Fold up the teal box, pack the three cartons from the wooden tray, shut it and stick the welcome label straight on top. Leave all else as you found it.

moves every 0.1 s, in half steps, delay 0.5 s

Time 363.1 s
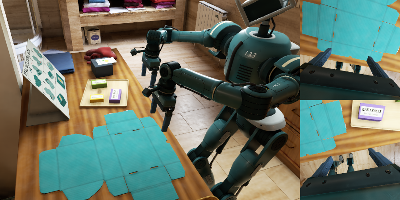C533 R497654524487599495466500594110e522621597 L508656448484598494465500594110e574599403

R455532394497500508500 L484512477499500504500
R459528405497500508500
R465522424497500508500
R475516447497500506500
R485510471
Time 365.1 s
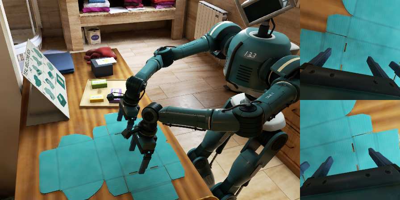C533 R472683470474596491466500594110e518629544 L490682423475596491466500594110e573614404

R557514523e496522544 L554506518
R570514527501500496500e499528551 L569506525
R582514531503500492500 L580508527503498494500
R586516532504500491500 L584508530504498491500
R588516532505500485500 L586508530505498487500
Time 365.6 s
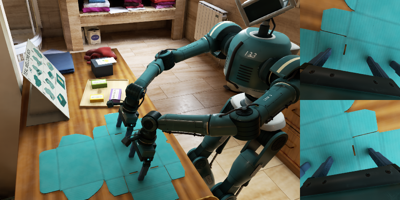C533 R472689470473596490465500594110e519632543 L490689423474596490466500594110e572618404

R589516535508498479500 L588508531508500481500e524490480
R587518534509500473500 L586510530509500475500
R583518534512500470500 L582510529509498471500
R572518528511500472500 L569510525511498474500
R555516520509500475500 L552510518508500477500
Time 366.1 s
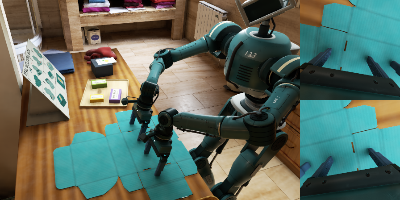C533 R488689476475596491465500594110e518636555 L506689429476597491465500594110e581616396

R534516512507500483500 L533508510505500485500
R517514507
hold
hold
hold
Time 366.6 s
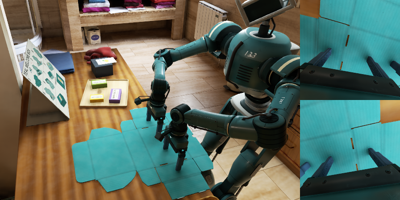C533 R507690484493600497465500594110e518638560 L526690436493600498465500594110e585614393

R509514506500498498500 L511506504
R511514508500496498500 L519506508500498498500
R511514508502494498500 L524506511500496498500
R509514508502494498500 L521506510500494500500
L515506507500494500500
hold
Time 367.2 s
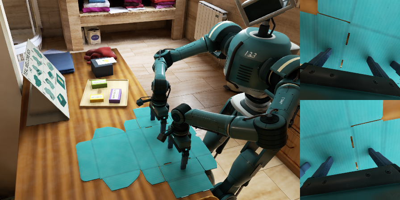C533 R511690485499600500465500594110e519638560 L530690438499600500465500594110e586615392

hold
hold
R499478506498500498460 L510484512
R486446510492504499460 L523466531500502498500
R454432516473514501460 L539468562
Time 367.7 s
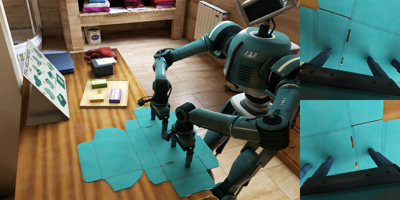C533 R512690485499600499461500592110e519638561 L534690440499600500461500592110e587615391

R427442523457522500460e505496584 L557486588500504500500
R409458530449526501460e517510597 L565498598500504500500
R403466529447528502460e524514592 L561502591500504500500
R403470529447528502460e527514582 L543516565
R403470529447528500460e530518569 L526530537
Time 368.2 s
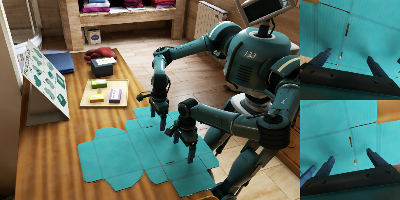C533 R510683486499600495463505593094e518636563 L537686444500600500462500592110e587613391

R405474527450532495460 L511524516
R414482523455534488460 L503510505
R431494512464536477464
R449508501472536466500
R463516491479536458500
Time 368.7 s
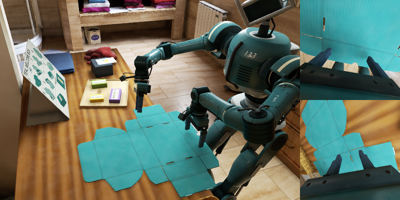C533 R486673494492587452486547587049e522638585 L551687465500600499464500593110e579615397

R470520488482534454500
R474520489484534452500
R476522489484534452500
R474520489484532452500
R472522489484532452500
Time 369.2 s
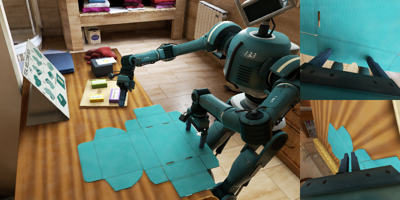C533 R468671497488569429523572566004e526643591 L552689466500600500464500593110e578617399

R472520487484532454500
R472520487484534454500 L500502500
R472518489484532454500 L500508500
R472520489484532452500 L500516500
R470520488484532452500 L500520500
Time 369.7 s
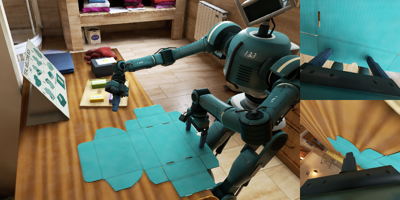C533 R460677494495561421573556539000e524646581 L552689466500600500464500593110e578617399

R470520488486532455500 L500522500
R475516491488526463500 L500520500
R484512489489520472500 L500518500
R500506467488512486500 L500512500
R517504442489506496500
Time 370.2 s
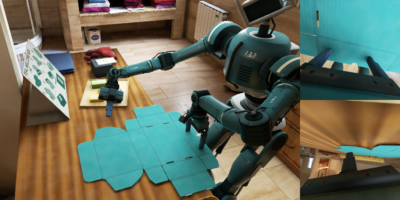C533 R453682491495553415596525510000e523647573 L552691466500600500464500593110e578617399

R528502428488502500500
R528498424487500502500
R528500428487500502500
R524498435487500502500 L500498498
R513500462 L500480498
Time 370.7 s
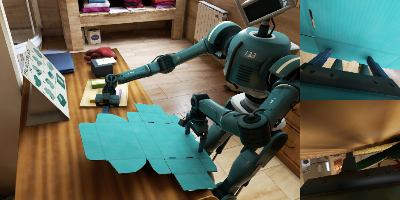C533 R450685485492545411600500491000e522647564 L552695466500600500464500593110e578620399

R505500487 L498460498
L492450497
L481450490e503466492
L456466472e505472493
L429480454e505480495
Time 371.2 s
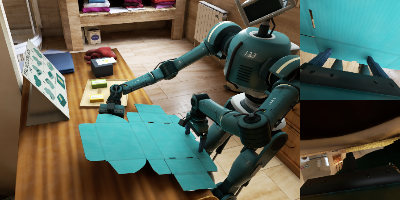C533 R457685467492535407600500491000e526652556 L552694466500600500464500593110e578620399

L411490445
L407492444
L421500453
L441512465
L469526480
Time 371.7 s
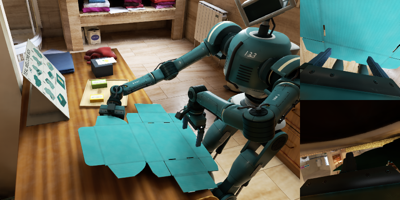C533 R457685467491534407600500491000e526652555 L543683460500600500464500593110e579612397

L489536492
R500500500 L498538500
L500536500
L502528500
L504518501500502498500
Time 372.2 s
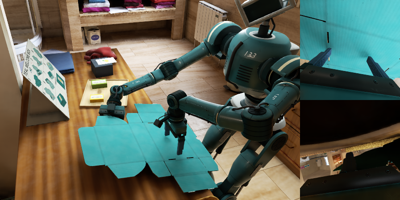C533 R457685467491534407600500491000e526652555 L526684450500600500464500593110e578612398

L504516501
hold
R500496498500498500500 L504516501500500500500
R511478498494496501500 L504516501496500509500
R522454500487492502500 L504514501492500519500
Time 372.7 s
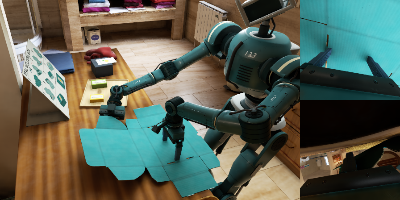C533 R457685467491534406600500491000e526652555 L525690449499600500464500593110e577616399

R538436503482484501500 L504514501489500528500
R550426505476476500500 L504514501488500532500
R561426511476472500500 L504514501487500536500
R568432517478470498500 L504514501485500536500
R573444524484468497500 L506514501486500534500
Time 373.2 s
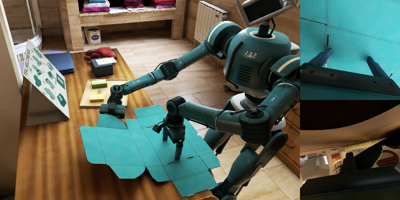C533 R458682467493531405600500492000e526652556 L525690449495600498464500593110e577616399

R576454528490468498500 L506514501488500534500
R580466531496470499500 L506514499488500534500
R582474531498474500500 L506514499486500532500
R584484532500482498500 L506514499486500532500
R582494531500490500500 L506514501488500530500e490522512
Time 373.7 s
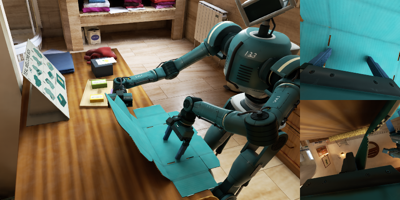C533 R473664470515512402599500515000e528656564 L525689449464592486464500593110e581615396

R580506529500496500500 L506516503491500525500e466484528
R580518529e551532556 L506516503492500519500e435432553
R576530528 L504516499496500509500e446436549
R570538527 L505516495
R559538521
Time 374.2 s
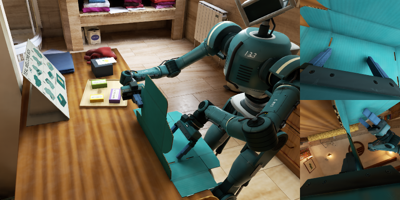C533 R494656478535509407594500535000e532659576 L525688450436572475464500593110e581621396

R544534516
R525522509
R509512504
R481494492
R451474481
